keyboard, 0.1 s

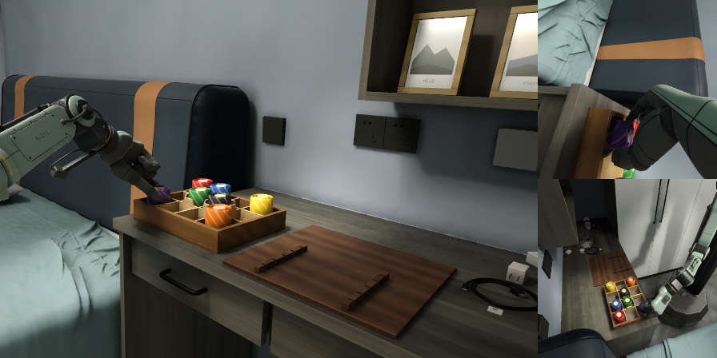R -251 239 905, 70 69 16, -23 0 97, 37, tips 19 18 149, 19 94 150, 8 53 77, -13 52 68. Camera 311, 1 21 98, 100 -6 0

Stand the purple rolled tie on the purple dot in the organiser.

> a1 r11 s1 z7 thumb 0 -3 0 index 0 3 0 middle 0 1 3 ring 0 -1 3
